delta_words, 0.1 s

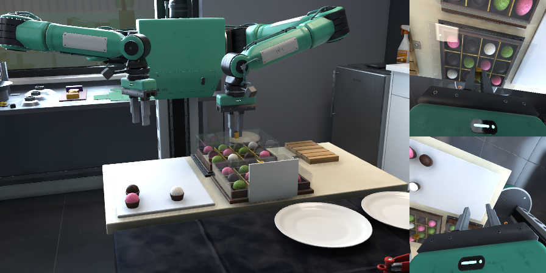R -193 286 1184, 0 100 -1, -69 1 72, 39. L 89 349 1247, 0 100 0, -97 0 -25, 14. Base. Camera 1205, -1 28 96, 100 2 0

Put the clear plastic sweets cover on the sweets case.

R right 0 tipaway 0 L down 4 away 1 close 14 B500500500
